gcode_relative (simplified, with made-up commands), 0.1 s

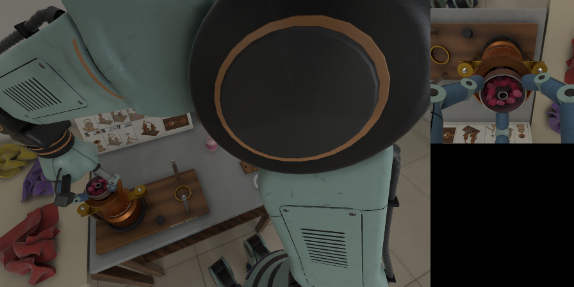R 361 298 218, 1 0 -100, 64 77 1, 51, tips 0 -33 146, 30 17 146, -29 17 146. Base. Camera 43 170 627, 53 -33 -78, -52 -85 0

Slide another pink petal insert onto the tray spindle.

G91 G1 X-0.3 Y-0.3 Z-2.3 A0.0 B0.0 C0.0 S36.1
